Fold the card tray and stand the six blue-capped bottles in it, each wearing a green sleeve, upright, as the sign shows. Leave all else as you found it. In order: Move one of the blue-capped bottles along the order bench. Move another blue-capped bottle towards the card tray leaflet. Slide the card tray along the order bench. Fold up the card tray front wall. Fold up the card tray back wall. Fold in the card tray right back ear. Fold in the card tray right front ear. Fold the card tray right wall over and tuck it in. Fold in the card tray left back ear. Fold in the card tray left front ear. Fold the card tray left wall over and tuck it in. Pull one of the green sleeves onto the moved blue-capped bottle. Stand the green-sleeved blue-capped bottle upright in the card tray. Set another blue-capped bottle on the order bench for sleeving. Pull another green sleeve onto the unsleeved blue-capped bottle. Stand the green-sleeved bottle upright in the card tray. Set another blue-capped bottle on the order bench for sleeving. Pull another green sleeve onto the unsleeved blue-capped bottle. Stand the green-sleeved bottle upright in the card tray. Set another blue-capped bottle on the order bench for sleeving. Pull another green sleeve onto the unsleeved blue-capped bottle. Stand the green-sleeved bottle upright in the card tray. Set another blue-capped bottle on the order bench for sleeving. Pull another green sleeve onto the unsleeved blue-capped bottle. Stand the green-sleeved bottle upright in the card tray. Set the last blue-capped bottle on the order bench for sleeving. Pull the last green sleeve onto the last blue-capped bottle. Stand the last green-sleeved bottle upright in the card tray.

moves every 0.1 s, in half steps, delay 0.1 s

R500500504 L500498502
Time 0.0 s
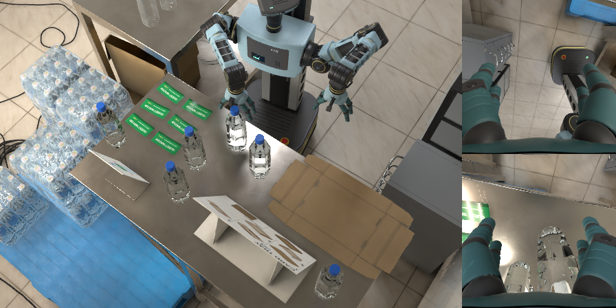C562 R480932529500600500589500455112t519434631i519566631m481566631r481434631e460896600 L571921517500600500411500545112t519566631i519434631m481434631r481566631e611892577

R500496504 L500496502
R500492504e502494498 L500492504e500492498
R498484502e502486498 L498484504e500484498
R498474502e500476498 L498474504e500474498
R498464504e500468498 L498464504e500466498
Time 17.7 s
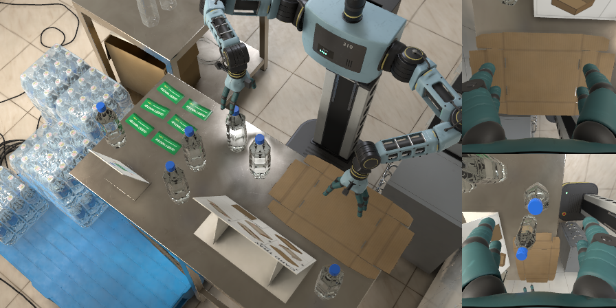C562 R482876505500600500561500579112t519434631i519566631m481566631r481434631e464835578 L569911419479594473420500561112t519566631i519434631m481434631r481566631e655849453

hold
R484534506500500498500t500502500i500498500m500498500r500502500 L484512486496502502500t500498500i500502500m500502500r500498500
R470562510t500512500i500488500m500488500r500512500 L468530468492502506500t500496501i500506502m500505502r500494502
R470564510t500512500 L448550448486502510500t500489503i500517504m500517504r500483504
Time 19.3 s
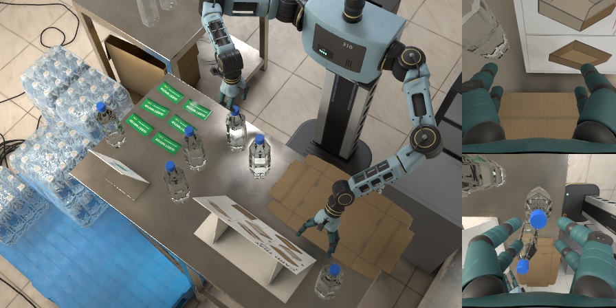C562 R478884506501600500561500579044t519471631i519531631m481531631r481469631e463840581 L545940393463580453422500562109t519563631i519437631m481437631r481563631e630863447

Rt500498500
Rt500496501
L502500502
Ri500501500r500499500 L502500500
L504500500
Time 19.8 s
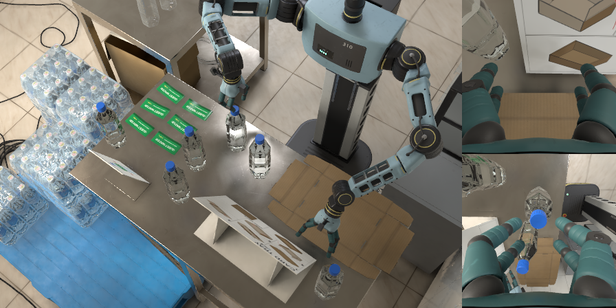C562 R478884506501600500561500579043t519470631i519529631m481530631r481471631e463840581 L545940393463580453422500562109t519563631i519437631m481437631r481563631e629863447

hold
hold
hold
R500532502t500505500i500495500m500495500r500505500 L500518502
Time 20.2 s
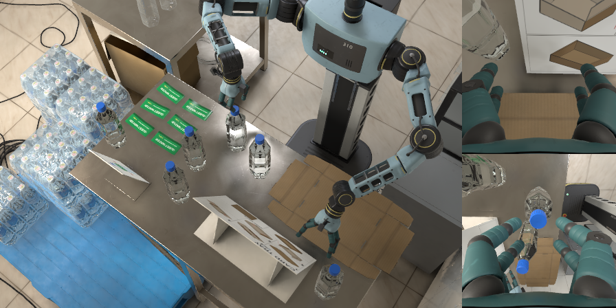C562 R478884506501600500561500579044t519470631i519530631m481530631r481470631e463840581 L545941393463580453422500562109t519563631i519437631m481437631r481563631e630863447

R500564502t500508498i500487497m500487497r500513497 L498538502
R500578502t500504500i500496500m500496500r500504500 L498554504
R500570502t500510498i500485496m500485496r500515496 L496558504
R502556502500500500500t500499501i500503501m500503501r500497501 L498556504
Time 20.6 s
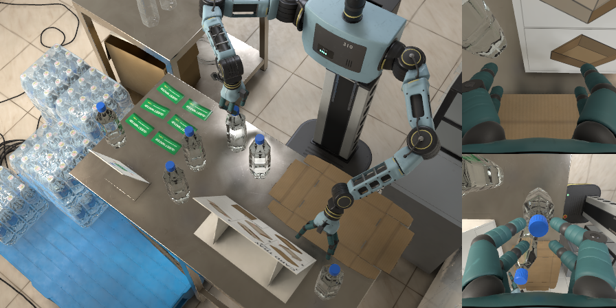C562 R478893506501600500561500579030t519476630i519522630m481522630r481478630e462842581 L545946393463580453422500562109t519563631i519437631m481437631r481563631e628865447

R502548502t500503501i500497501m500497501r500503501e498512500 L498548502
R504534504t500502502i500499502m500499502r500501502e500504496 L500544500
R502518502t500504501 L500540500
Rt500506500i500495500m500495500r500505500 L500532500
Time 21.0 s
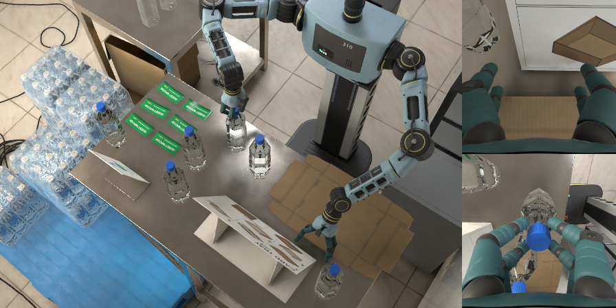C562 R478900506500600500561499579021t519481632i519518631m481518631r481482631e462845581 L545955393463580453422500562109t519563631i519437631m481437631r481563631e624871449

Rt500507500i500495500m500494500r500505500 L500524502
Rt500506500i500495500m500494500r500505500
Rt500506500i500495500m500495500r500505500 L502506502
Rt500501500i500495500m500499500r500501500
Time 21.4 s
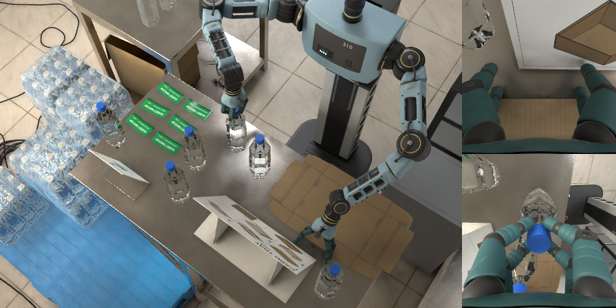C562 R478901506500600500561499579011t519487632i519514631m481514632r481486631e462844581 L544958393463580453422500562109t519563631i519437631m481437631r481563631e622873449

Rt500507497i500492496m500490496r500509496
Rt500519490i500475486m500473485r500527485
Rt500525486i500468479m500465478r500535478
Rt499521488r500533479
Rt499517490
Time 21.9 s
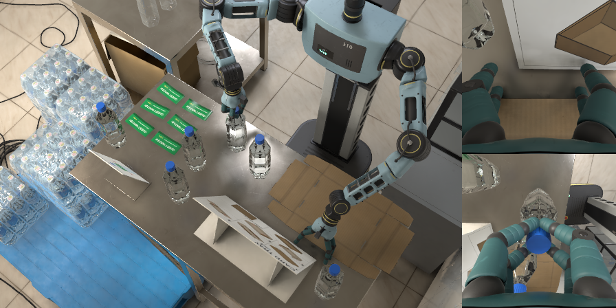C562 R478901506501600500561499579000t520495629i519507629m481510631r481489630e462845581 L545958393463580453422500562109t519563631i519437631m481437631r481563631e622873449

Rt498517489i500470479m500466476r500535477
Rt498518489i500469478r500535476
Rt498518488i500469477m500465475r500536475 Lr500499500
Rt498519488i500468476m500464474r500537474
Rm500464473r500537473
Rt498519487i500467474m500463472r500538472
Rt498520487i500466474m500463471r500538471
R502496500i500466473m500462470r500539470
Rt498520486i500465472
Rt498521485i500465471m500461468r500540468
Ri500464470
Rt498522485m500460467r500541467
Ri500463469m500460466
Rr500541466
L502502502
L502504502
hold
R502496502 Lr500498501
L502502504
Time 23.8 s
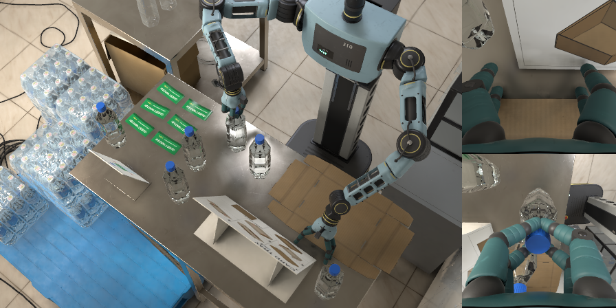C562 R478901506501600500561499579000t520497627i519507629m481508630r481489630e462845581 L545958393462580453422500562109t519563631i519437631m481437631r481563631e622873449

hold
hold
L502500502
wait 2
R502484502 L506500508498502498500
R502472502 L512500514
R502460502 L520500522
R502454506 L526500530
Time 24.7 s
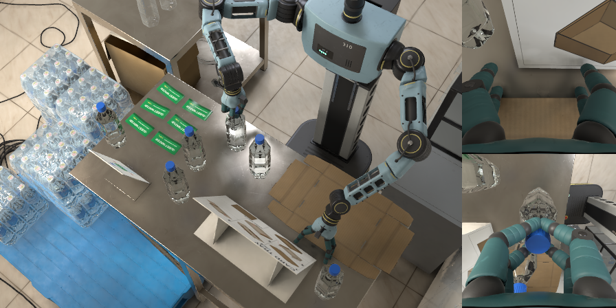C562 R478900506501600500561499579000t520497627i519507629m481508630r481489630e462844581 L545958393462580453422500562109t519563631i519437631m481437631r481563631e623873449

R486450522 L532500536
R466456546 L534500538
R442468572 L534500540500498500500
R426482588 L534500540
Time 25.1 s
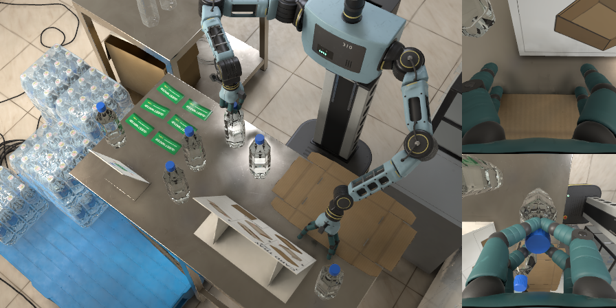C562 R475893509501600500561500579000t520497627i519507629m481508630r481489630e462843587 L549958398462580453422500562109t519563631i519437631m481437631r481563631e631872449

R424498592 L532500540
R432510582r500542466 L532500538r500499500
R454522558m500463468 L532500538
R476530532r500540467 L532500536
